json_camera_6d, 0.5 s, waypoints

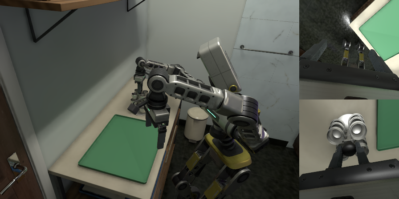R -69 -71 1444, -5 86 51, -27 48 -83, 32. L 16 120 704, -5 85 52, -33 -50 80, 110. Base. Camera 869, 5 -85 -52
{"right": {"position": [-0.069, -0.071, 1.444], "rotation": [0.961, 0.178, -0.210, -0.272, 0.484, -0.832], "gripper": 0.032}, "left": {"position": [0.016, 0.120, 0.704], "rotation": [-0.944, 0.131, -0.302, -0.326, -0.504, 0.800], "gripper": 0.110}, "base": [0.000, 0.000, 0.000]}

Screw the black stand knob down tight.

{"right": {"position": [-0.069, -0.070, 1.444], "rotation": [0.867, 0.291, -0.404, -0.496, 0.426, -0.757], "gripper": 0.023}, "left": {"position": [0.016, 0.120, 0.704], "rotation": [-0.944, 0.131, -0.302, -0.326, -0.504, 0.800], "gripper": 0.110}, "base": [0.000, 0.000, 0.000]}
